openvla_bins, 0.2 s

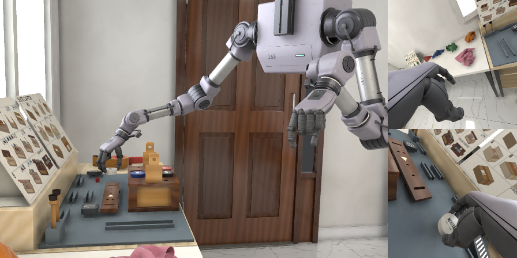R -352 168 1672, -3 99 11, -77 5 -63, 45, tips 14 16 124, 23 76 126, 5 76 125, -12 41 58, -27 38 53. L 282 33 1001, -2 99 11, 77 -5 63, 38, tips 15 -10 124, 24 -82 125, 5 -44 74, -11 -40 66, -27 -38 59. Base. Camera 438, 2 -99 -12

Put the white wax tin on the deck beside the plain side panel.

131 113 96 128 130 128 82 128 128 128 128 128 128 128 128 128 128 128 127 128 129 127 128 128 128 128 128 128 101 128 128 128 128 128 128 128 128 128 128 128 128 128 128 128 128 128 128
